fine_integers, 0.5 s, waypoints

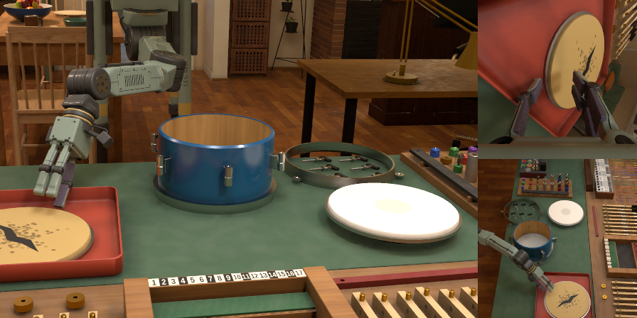R 1041 -235 47, 61 -29 -74, 67 -31 67, 54. Base. Camera 2280 -143 554, -92 20 -33, 20 98 4
104091,-23451,4748,20851,13267,5065,5382,0,0,0

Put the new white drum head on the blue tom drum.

101643,-22009,15770,19546,14329,6137,5310,16,12,2
